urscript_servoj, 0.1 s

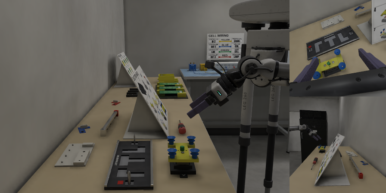R joints -87 92 80 136 78 45 4, 659 -28 183, 48 -61 -63, -79 -61 -1, 110. Torso joints 634. Base. Camera 1382 601 436, -62 -76 -21, -77 64 -2
servoj([-1.5159, 1.6122, 1.3893, 2.3700, 1.3681, 0.7843, 0.0650])
rq_move(1)
set_torso([0.634])
set_base([0.000, 0.000, 0.0000])

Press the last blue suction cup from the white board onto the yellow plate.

halt
